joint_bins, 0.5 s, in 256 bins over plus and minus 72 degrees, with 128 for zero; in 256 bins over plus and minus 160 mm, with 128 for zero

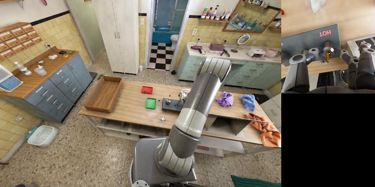R joints 32 48 -10 95 1 44 61, 512 -370 113, 0 0 -100, -52 -86 0, 35, tips 0 -31 175, 30 101 174, 0 28 177, -30 100 175. Torso joints 920. Base. Camera 16 151 924, 63 -4 -77, -7 -100 0

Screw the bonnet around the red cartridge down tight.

134 127 137 128 116 128 96 76 128 116 130 128 128 128 128 145 132 128 128 128 128 128 128 128
